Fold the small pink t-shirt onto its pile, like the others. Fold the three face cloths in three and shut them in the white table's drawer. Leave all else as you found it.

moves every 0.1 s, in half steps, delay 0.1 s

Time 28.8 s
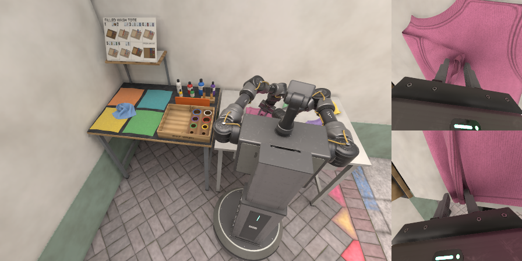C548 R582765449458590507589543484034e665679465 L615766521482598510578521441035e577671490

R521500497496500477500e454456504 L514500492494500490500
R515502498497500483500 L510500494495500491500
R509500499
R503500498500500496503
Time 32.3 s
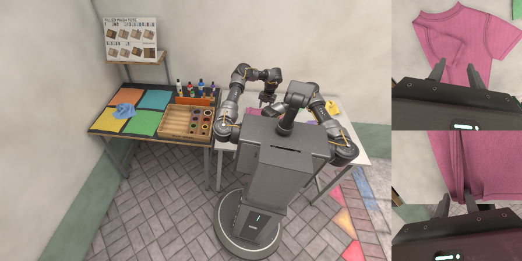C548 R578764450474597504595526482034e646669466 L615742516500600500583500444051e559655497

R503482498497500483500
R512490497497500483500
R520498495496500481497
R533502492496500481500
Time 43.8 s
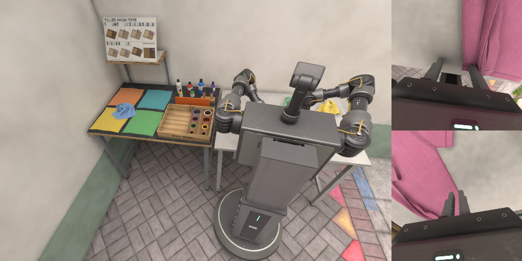C548 R638756465483599503591517461004e701656451 L583768447504600499598496481062e565665498

R447506415503484510500
R459508431502486508500
R466510443501488506500e484524512
R475514459502490503500e484524512
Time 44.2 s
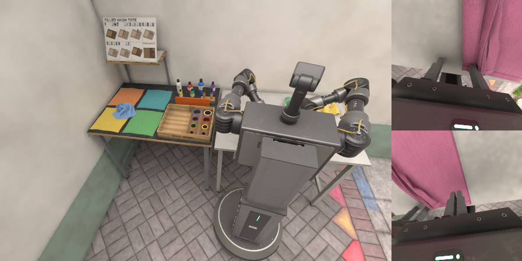C548 R628758448477597504593523472003e698661453 L583768447504600499598496481062e565665498

R484518470502492503500e490522506
R488526477501494502500e494530506 L500500500501500502500
R489530478501494502500 L500500500502500503500
R491528485 L500500500501500506500
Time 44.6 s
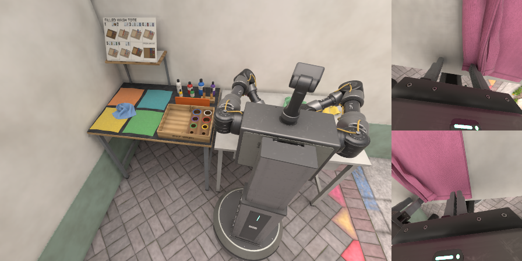C548 R625762442475597503594525477003e696667454 L583768447503600499598497481062e566665497

R496526489501498502500 L500500500501500509500
R500522496 L500500500502500511500
R502518499 L500500500503500512500e521502492
R500514500 L500500500502500511500
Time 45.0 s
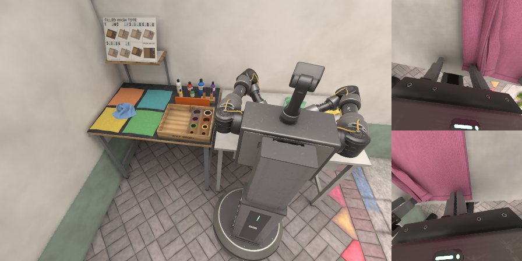C548 R624767440474596504594526479003e696673453 L583768447497600500598503481062e570664495

R498508501 Le502512499
R498504501
L500502500501500502500
hold
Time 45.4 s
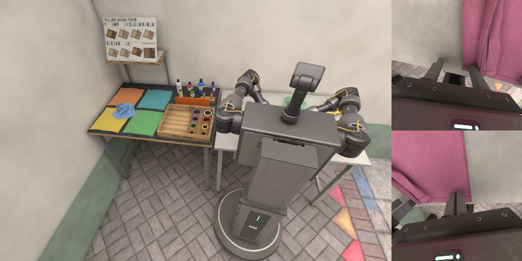C548 R624768440474597504594526479003e696674453 L583768447494600500598506481062e570665495

R500504500
hold
L497504502
L492504502
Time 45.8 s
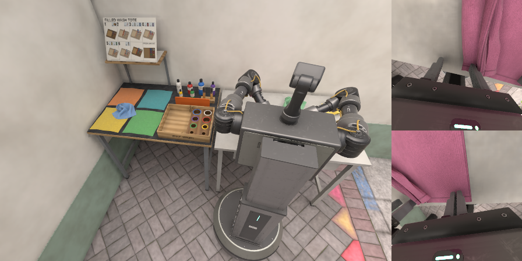C548 R624768440474597504594526479003e696674453 L583767447493600501598507481062e570665495

L488502503
L481502504
L475504505
L471504506
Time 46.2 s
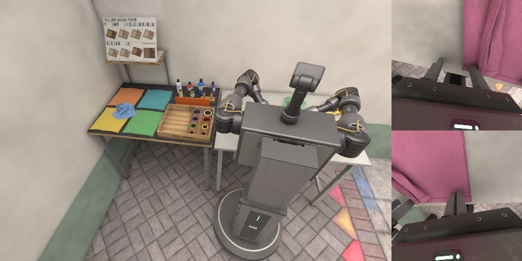C548 R624768440474596504594526479003e696674453 L580768448494600501598507481062e568665496

L469502507
L467502508
L465504507
L465504507
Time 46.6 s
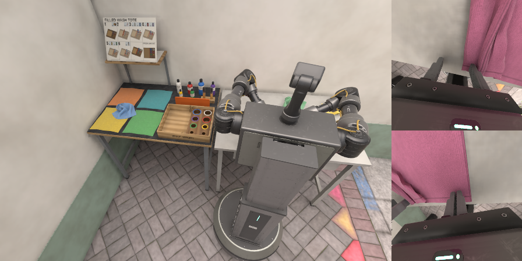C548 R624768440474597504594526479003e696674453 L574768449494600501598506481062e563666499

L466502506
L469502507
L474504506
L477504504
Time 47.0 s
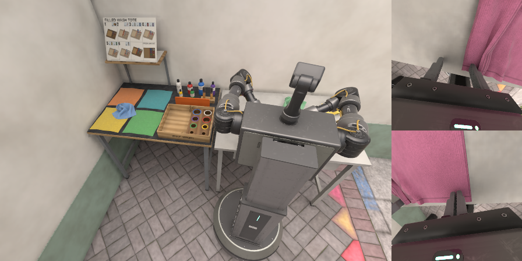C548 R624768440474597504594526479003e696674453 L568768450494600501598506481062e558667501

L483502503
L488502503
hold
hold
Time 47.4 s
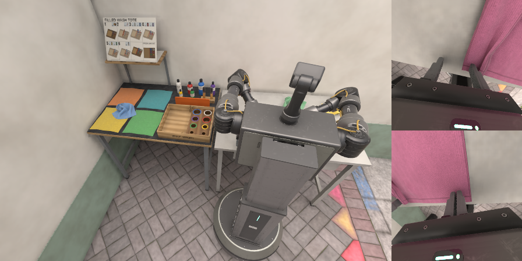C548 R624768440474597504594526479003e696674453 L566767451494600501598506481062e556667501

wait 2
R500494500499500498500 L498492501500500500500
R501482502500500496505 L498480501499500498497
R501472502500500496500 L500472500498500497500
R502466503499500494508 L502468499500500496495
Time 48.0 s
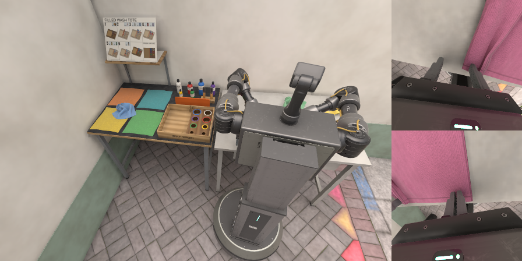C548 R624766440476597504595524479006e694670455 L565765451494600500598506481061e555664502

R509468511499502494500 L508472498500500496500
R519474524499504494509 L519480496500500496496
R531480540497508495500 L531486493
R543480556496512493510e522456487 L544488492499502498495
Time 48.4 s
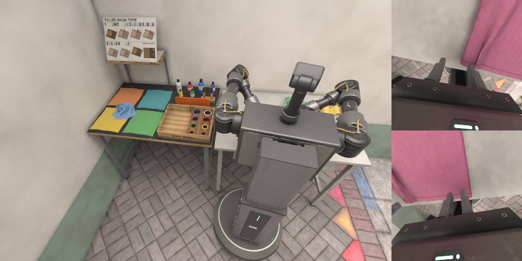C548 R627760443480598503595520476020e694662455 L568760451498600500598502481053e557659501

R553482566495516491500e529452483 L557488489
R560482576495518491508 L563490488499502498496
R560484581498518492500 L567492488501502497500
R562488584498520492504 L570494488501502497500
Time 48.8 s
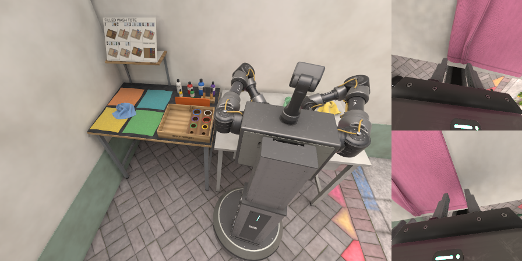C548 R638756458486599502593514465038e700654451 L580757449499600500598501480044e565656497

R558492582498520492500 L572494487499502498500e544488476
R553494580498518492500 L571496486499502498500e545492473
R547498582498518492500 L573500486499504498500e547496470
R542504582498518492500 L577504484
